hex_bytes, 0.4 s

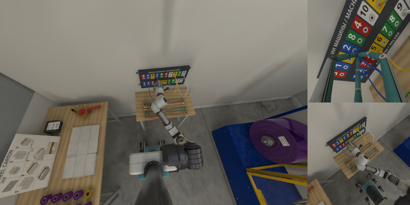R 39 854 663, -7 30 95, 0 95 -30, 4, tips 0 -11 200, 7 0 196, -6 0 196. Base. Camera 1137, 0 89 45, 100 0 0

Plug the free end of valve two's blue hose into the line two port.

7F67E789E92E7EB7F1F11800800800800800800800800800800800800
